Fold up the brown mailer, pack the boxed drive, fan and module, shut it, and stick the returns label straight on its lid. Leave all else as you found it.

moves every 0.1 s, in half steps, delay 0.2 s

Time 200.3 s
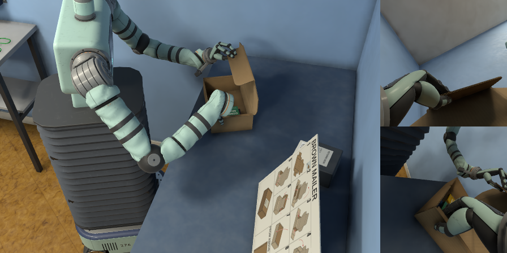C545 R516781537517598502491500600005t514530604i520547605m504548605e457756473 L529742584577500436500600499000t512468604i519458605m504454604e433767649

Rt500498500i500502500m500502500 L499474502498500533500t500503500m501497500
Rt500495500i500506500m500506500 L499474502496500532500t500506500i500495499m500494500
Rt499490500i499511500m500511500 L499472502497500530500t500510500i500488499m499489501
R498490499 L498472503498500529500t501511500i500482498m499488501
R501452498500504503500t499494500i498506500m500506500 L491476506496500525500i499486499m499492501
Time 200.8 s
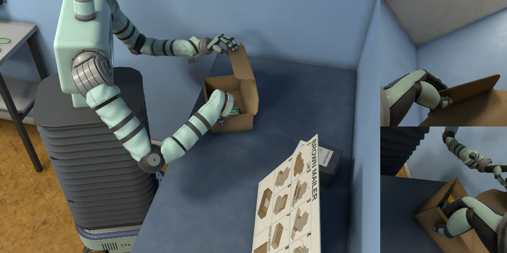C545 R516781537517598502491500600010t514527605i520550605m503550605e457756473 L529737585574519436473596498006t512470605i518453606m505451604e430768649

R504416495501508508500 L486480509497500520500i499494500m499497500
R510418490504514518500 L486484512498500519500i499501501
R516438485504520525500 L486484515498500519500
R520452480504522528500e529464494 L488484513498500519500i500502500
R520458480507522528500e524470495 L488484513498498519500e503502490
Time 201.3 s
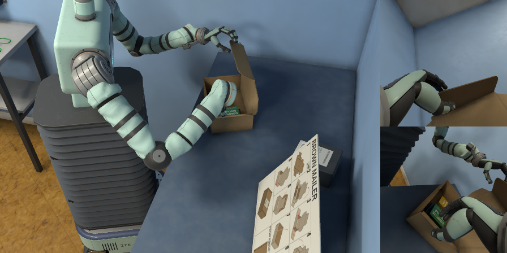C545 R517767536510599502497498600029t513518605i518560605m503560605e464747469 L527732587567536435449586495031t513481605i517437605m504439605e430769648

R519460482505522526500 L490488513498498519500e506502489
R517460480505524526500 L492492514498498519500
R520462480505524526500 L497494518498498519500
R520462480505522526500 L501498518498498519500
R519464482505524526500 L504502521497496520500
